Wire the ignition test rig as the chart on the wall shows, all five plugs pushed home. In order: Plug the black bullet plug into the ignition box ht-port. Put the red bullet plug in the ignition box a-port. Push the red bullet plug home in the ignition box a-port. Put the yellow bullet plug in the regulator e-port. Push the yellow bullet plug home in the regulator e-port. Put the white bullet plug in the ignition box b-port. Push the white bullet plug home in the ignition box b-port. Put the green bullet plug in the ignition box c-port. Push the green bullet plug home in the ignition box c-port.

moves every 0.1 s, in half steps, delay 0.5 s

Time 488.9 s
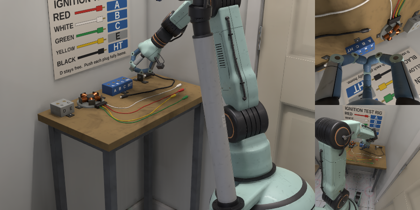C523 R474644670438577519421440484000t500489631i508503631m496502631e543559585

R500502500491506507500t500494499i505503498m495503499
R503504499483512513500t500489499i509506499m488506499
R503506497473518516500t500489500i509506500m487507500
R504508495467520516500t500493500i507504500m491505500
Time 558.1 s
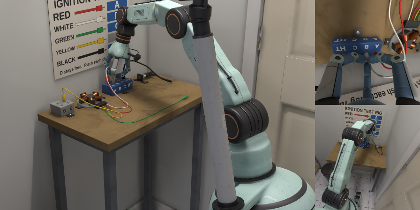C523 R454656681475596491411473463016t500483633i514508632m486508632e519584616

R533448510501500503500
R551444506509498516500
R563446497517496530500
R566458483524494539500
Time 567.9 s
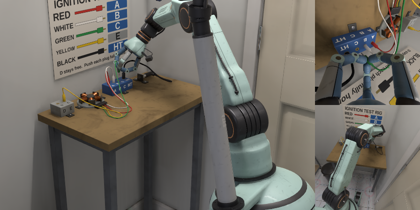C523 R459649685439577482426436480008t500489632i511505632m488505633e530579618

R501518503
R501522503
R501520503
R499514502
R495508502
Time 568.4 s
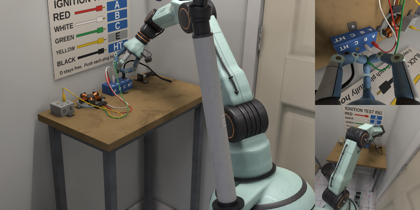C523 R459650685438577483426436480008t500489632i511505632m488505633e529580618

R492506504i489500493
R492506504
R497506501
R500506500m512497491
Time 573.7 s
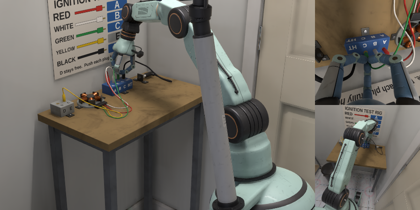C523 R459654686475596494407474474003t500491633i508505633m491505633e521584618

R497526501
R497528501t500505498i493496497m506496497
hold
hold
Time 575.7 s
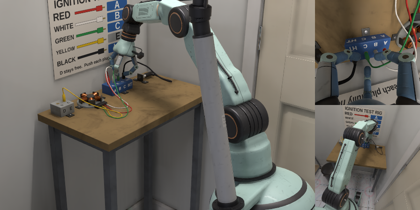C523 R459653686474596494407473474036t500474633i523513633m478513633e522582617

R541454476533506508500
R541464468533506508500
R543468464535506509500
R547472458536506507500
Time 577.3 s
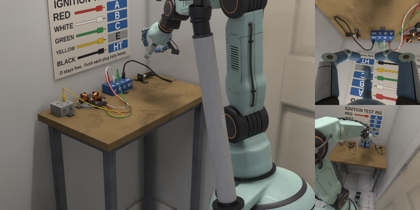C523 R491624669462574556408479466036t500474633i523513633m478513633e555555561

hold
hold
hold
hold
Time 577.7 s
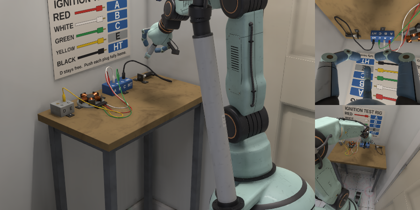C523 R491624669462574555408479466036t500474633i523513633m478513633e555555561

hold
hold
hold
hold
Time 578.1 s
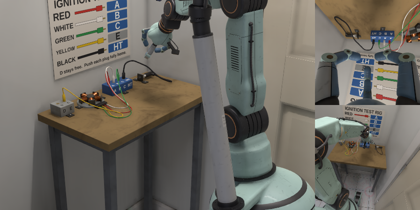C523 R491624669462574555408479466036t500474633i523513633m478513633e555555561

hold
hold
hold
hold
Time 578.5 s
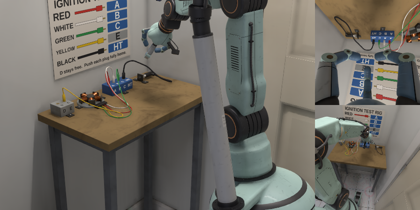C523 R491624669462574555408479466036t500474633i523513633m478513633e555555561

done
